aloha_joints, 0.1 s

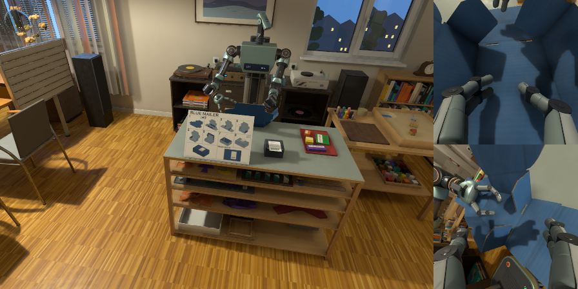R joints 21 20 85 74 -87 69, 574 -178 887, 24 81 -54, 54 -58 -62, 126, tips 0 -74 146, 12 73 147, -12 73 147. L joints 36 -10 61 34 -90 0, 609 -3 822, 4 -67 -74, -99 7 -13, 41, tips 0 30 145, 12 -29 146, -12 -28 146. Torso joints 675. Base. Camera 2477 37 1754, -83 -13 -54, -18 98 3
[0.634, -0.168, 1.057, 0.585, -1.564, 0.005, 0.33, 0.000, 0.030, 0.145, 0.012, -0.029, 0.146, -0.012, -0.028, 0.146, 0.363, 0.348, 1.489, 1.288, -1.512, 1.202, 1.00, 0.000, -0.074, 0.146, 0.012, 0.073, 0.147, -0.012, 0.073, 0.147, 0.675, 0.000, 0.000, 0.000]

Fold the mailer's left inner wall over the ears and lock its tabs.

[0.633, -0.167, 1.054, 0.584, -1.563, 0.004, 0.34, 0.000, 0.031, 0.145, 0.012, -0.029, 0.146, -0.012, -0.029, 0.146, 0.400, 0.349, 1.395, 1.322, -1.530, 0.859, 1.00, 0.000, -0.075, 0.146, 0.012, 0.074, 0.147, -0.012, 0.074, 0.147, 0.675, 0.000, 0.000, 0.000]
